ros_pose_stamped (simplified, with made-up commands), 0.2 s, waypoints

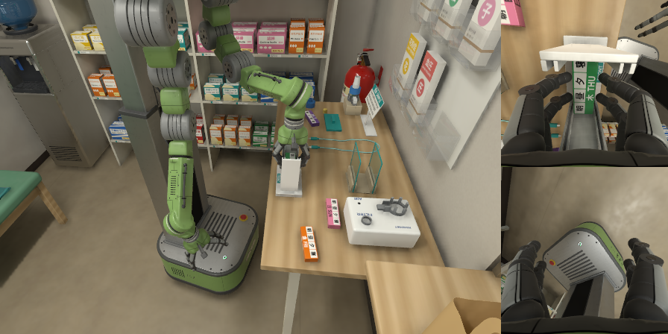R 161 -272 516, 17 23 -96, -58 -76 -29, 126, tips 18 -74 147, 18 74 147, -18 74 147, -18 -74 147. L 409 -48 854, -1 -1 -100, -97 -25 1, 39, tips 18 28 146, 18 -27 146, -18 -27 146, -18 27 146. Base. Camera 559 -811 1508, -27 70 -66, 94 34 -3
right_pose: {position: {x: 0.1606, y: -0.2718, z: 0.5156}, orientation: {x: -0.938, y: 0.314, z: -0.044, w: 0.138}}
right_gripper: {position: 0.1261}
right_thumb: {thumb_x: 0.0184, thumb_y: -0.0739, thumb_z: 0.1467}
right_index: {index_x: 0.0184, index_y: 0.0737, index_z: 0.1467}
right_middle: {middle_x: -0.0184, middle_y: 0.0737, middle_z: 0.1467}
right_ring: {ring_x: -0.0184, ring_y: -0.0737, ring_z: 0.1467}
left_pose: {position: {x: 0.4086, y: -0.0477, z: 0.8540}, orientation: {x: 0.791, y: -0.611, z: 0.002, w: 0.006}}
left_gripper: {position: 0.0389}
left_thumb: {thumb_x: 0.0185, thumb_y: 0.0281, thumb_z: 0.1461}
left_index: {index_x: 0.0184, index_y: -0.0269, index_z: 0.1461}
left_middle: {middle_x: -0.0184, middle_y: -0.0272, middle_z: 0.1461}
left_ring: {ring_x: -0.0184, ring_y: 0.0272, ring_z: 0.1462}
base: {forward: 0.0000, left: 0.0000, turn_left: 0.000}

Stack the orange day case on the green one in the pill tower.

right_pose: {position: {x: 0.1604, y: -0.2719, z: 0.5156}, orientation: {x: -0.938, y: 0.314, z: -0.044, w: 0.138}}
right_thumb: {thumb_x: 0.0184, thumb_y: -0.0738, thumb_z: 0.1467}
right_index: {index_x: 0.0184, index_y: 0.0736, index_z: 0.1467}
right_middle: {middle_x: -0.0184, middle_y: 0.0736, middle_z: 0.1467}
right_ring: {ring_x: -0.0184, ring_y: -0.0736, ring_z: 0.1467}
left_pose: {position: {x: 0.4103, y: -0.0481, z: 0.8957}, orientation: {x: 0.793, y: -0.610, z: 0.003, w: 0.006}}
left_gripper: {position: 0.0523}
left_thumb: {thumb_x: 0.0185, thumb_y: 0.0342, thumb_z: 0.1460}
left_index: {index_x: 0.0184, index_y: -0.0341, index_z: 0.1461}
left_middle: {middle_x: -0.0184, middle_y: -0.0341, middle_z: 0.1461}
left_ring: {ring_x: -0.0184, ring_y: 0.0344, ring_z: 0.1462}
